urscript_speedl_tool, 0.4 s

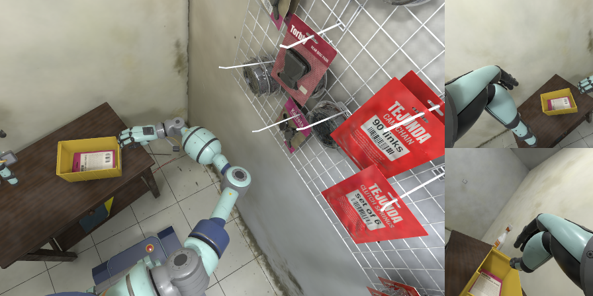R -252 1044 427, -69 71 -17, -68 -71 -17, 21, tips 15 29 125, 21 65 125, 4 65 125, -12 65 122. L -392 607 210, 0 100 0, 50 0 -87, 96, tips 15 12 123, 21 -106 124, 4 -106 125, -13 -107 122. Camera 1282, 11 92 38, 99 -12 0

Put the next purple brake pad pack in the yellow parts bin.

halt
